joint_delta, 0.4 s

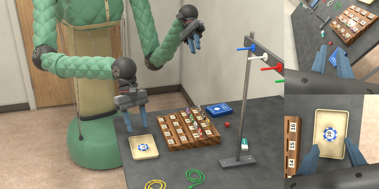R joints 57 15 -43 63 -146 81 23, 1064 -135 84, 39 4 -92, 9 -100 0, 51. L joints 23 2 3 118 21 -80 -69, 842 225 237, 83 -29 -47, -55 -41 -72, 20. Torso joints 695. Camera 2045 -496 774, -82 32 -47, 38 92 -4

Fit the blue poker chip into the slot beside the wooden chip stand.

R509487482450504463494500 L510480503490485485534497
